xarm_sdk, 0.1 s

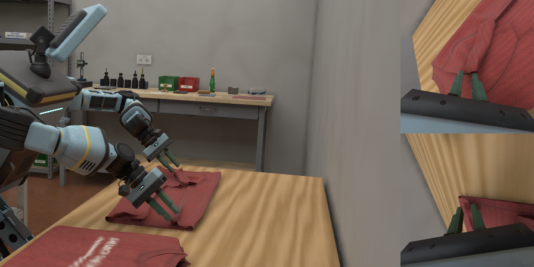R 662 -282 41, 74 1 -68, -68 0 -74, 20. L 554 243 47, 71 1 -70, -59 -54 -60, 20. Base. Camera 949 -1620 492, -16 97 -16, 98 17 5
right.set_servo_cartesian([662.1, -282.2, 41.1, -132.5, 0.1, -89.6])
right.set_gripper_position(153)
left.set_servo_cartesian([553.7, 243.0, 46.5, -139.5, -22.1, -65.5])
left.set_gripper_position(154)
base.move(0.0, 0.0, 0.0)

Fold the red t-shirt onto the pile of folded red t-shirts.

right.set_servo_cartesian([649.1, -282.6, 50.9, -132.5, -0.1, -89.3])
left.set_servo_cartesian([541.0, 243.3, 56.3, -139.7, -22.3, -65.2])
base.move(-0.2, 0.0, 0.0)
